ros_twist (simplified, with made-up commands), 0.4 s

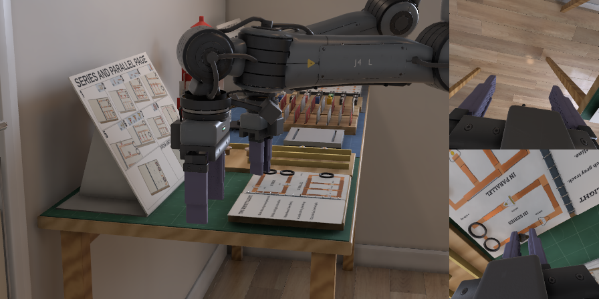R 433 -99 51, 1 -1 -100, 39 92 0, 18. L 429 419 146, 0 0 -100, 0 -100 0, 94. Base. Camera 214 1330 466, 20 -95 -25, -98 -20 0

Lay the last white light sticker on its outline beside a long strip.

right_twist: {linear: {x: 0.002, y: 0.093, z: -0.030}, angular: {x: 0.00, y: 0.00, z: 0.88}}
right_gripper: {position: 0.016}
left_twist: {linear: {x: 0.000, y: 0.000, z: 0.000}, angular: {x: 0.00, y: 0.00, z: 0.00}}
left_gripper: {position: 0.094}
cmd_vel: {linear: {x: 0.000, y: 0.000}, angular: {z: 0.000}}
